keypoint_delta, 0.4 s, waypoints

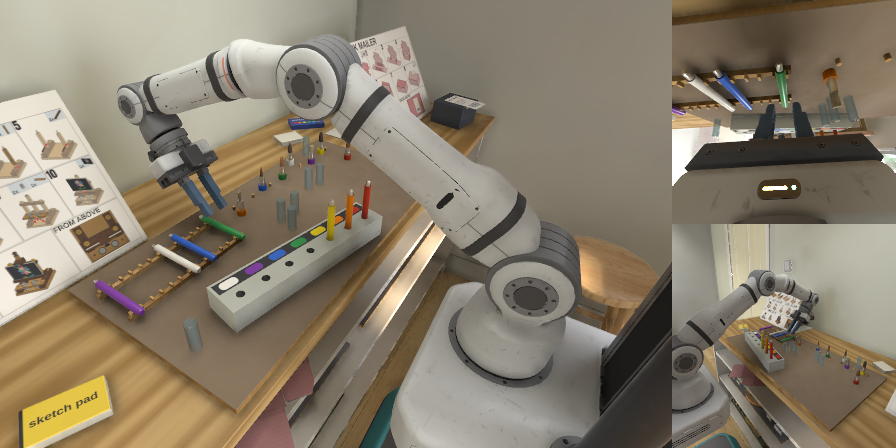R -217 430 627, 54 77 -34, 53 1 85, 24. Base. Camera 502, 3 59 81, 100 -5 0

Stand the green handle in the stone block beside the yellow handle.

R499539500 B500500500
